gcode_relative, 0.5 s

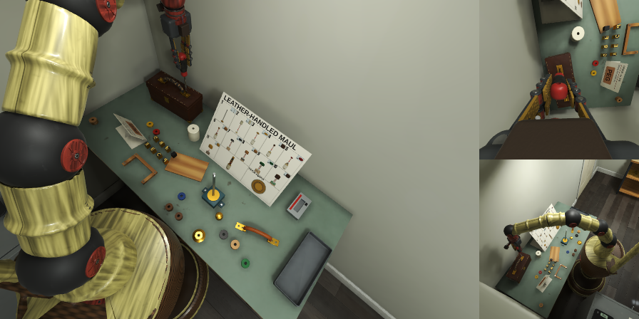R 768 36 307, 2 -1 -100, -86 52 -2, 31. Base. Camera 54 -276 886, 50 0 -87, 20 -97 12

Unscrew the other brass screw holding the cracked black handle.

G91 G1 X-1.4 Y-0.5 Z-0.1 A1.1 B-0.3 C-36.3 S21.5
